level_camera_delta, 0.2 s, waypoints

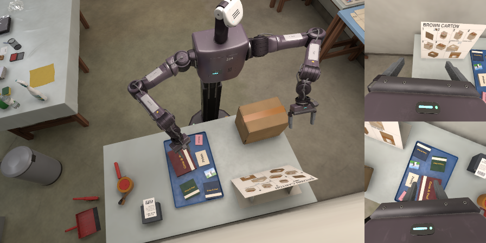R -98 1157 374, 24 92 -31, -78 0 -63, 44. L 553 1081 494, 10 77 -63, -99 0 -16, 110. Base. Camera 1492, -9 89 45, 99 10 0

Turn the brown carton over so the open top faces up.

R500500499500500500500 L500500499500500500500 B492546519
